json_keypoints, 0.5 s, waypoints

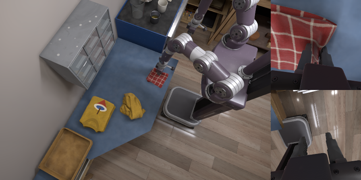R 314 -336 923, 1 0 -100, 0 -100 0, 44. L 414 11 774, 0 1 -100, -10 -99 -1, 22. Base. Camera 369 620 1957, 14 -30 -94, -91 -42 0
{"right": {"points": [313.0, -335.6, 1042.6, 314.1, -303.9, 922.6, 313.9, -367.8, 922.7]}, "left": {"points": [414.3, 10.3, 894.0, 412.0, -9.4, 773.8, 416.3, 32.3, 774.2]}, "base": [0.0, 0.0, 0.000]}

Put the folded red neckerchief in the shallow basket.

{"right": {"points": [313.4, -335.6, 1042.6, 314.4, -303.9, 922.5, 314.3, -367.8, 922.7]}, "left": {"points": [413.7, 19.5, 891.3, 412.0, 7.4, 771.1, 414.9, 34.4, 771.4]}}
